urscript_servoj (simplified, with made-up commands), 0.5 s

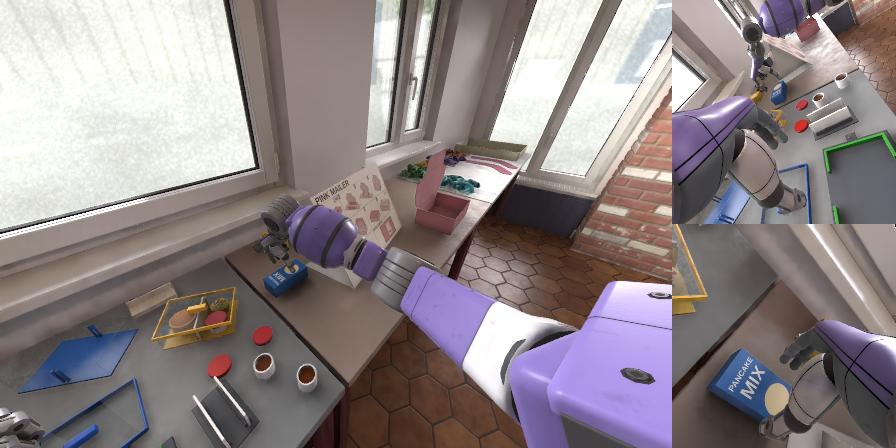R joints 84 25 -45 67 34 -76 10, 670 -207 878, -9 -23 -97, 97 20 -14, 71, tips 15 4 124, 23 90 125, 6 90 125, -10 40 66. L joints 67 87 -48 125 108 -43 -34, 406 224 967, 9 -15 -98, -49 86 -17, 63, tips 15 -8 124, 21 -86 126, 4 -86 125, -13 -87 122. Torso joints 421. Base. Head -34 32. Camera 164 -51 1325, 70 -48 -52, -56 -83 0
right: servoj([1.4686, 0.4287, -0.7894, 1.1739, 0.5868, -1.3307, 0.1754])
right: rq_move(66)
right: set_thumb([0.015, 0.004, 0.124])
right: set_index([0.023, 0.090, 0.125])
right: set_middle([0.006, 0.090, 0.125])
right: set_ring([-0.010, 0.040, 0.066])
left: servoj([1.1765, 1.5172, -0.8370, 2.1889, 1.8844, -0.7545, -0.5949])
left: rq_move(88)
left: set_thumb([0.015, -0.008, 0.124])
left: set_index([0.021, -0.086, 0.126])
left: set_middle([0.004, -0.086, 0.125])
left: set_ring([-0.013, -0.087, 0.122])
set_torso([0.421])
set_base([0.000, 0.000, 0.0000])
set_head([-0.5988, 0.5504])

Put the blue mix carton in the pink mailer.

right: servoj([1.4137, 0.4138, -0.7976, 1.1257, 0.5524, -1.2448, 0.1842])
right: set_ring([-0.010, 0.041, 0.066])
left: servoj([1.1760, 1.5178, -0.8371, 2.1888, 1.8855, -0.7538, -0.5956])
left: set_middle([0.004, -0.087, 0.125])
left: set_ring([-0.013, -0.086, 0.122])
